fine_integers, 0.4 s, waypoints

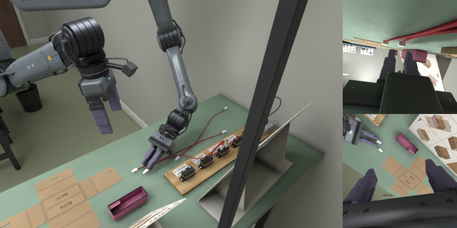R 375 78 338, 10 14 -99, 95 -32 5, 94. L 295 180 34, 47 -71 -51, 83 55 0, 20. Base. Camera 878 81 708, -76 25 -60, 29 96 2
37455,7806,33799,-24959,-17998,-2437,9400,29519,18018,3420,10227,19091,-5807,1977,0,0,0

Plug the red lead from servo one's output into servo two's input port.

37450,7832,33819,-24979,-17988,-2414,9400,29848,17561,1878,10251,19100,-5793,1977,0,2,0
